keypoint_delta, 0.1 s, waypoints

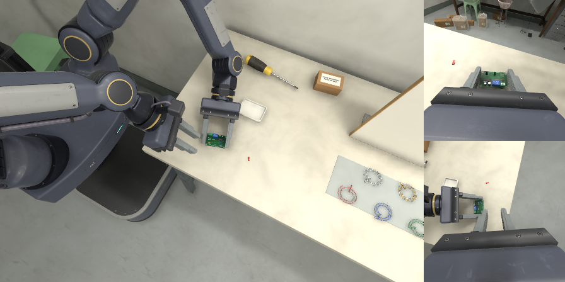R -55 519 213, 56 82 -11, -17 -1 -98, 30. L 0 634 263, -16 50 -85, -98 0 18, 59. Camera 649, -2 92 38, 100 2 0

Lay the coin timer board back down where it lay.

R496499498501500498500499498 L499500500512501497492501502
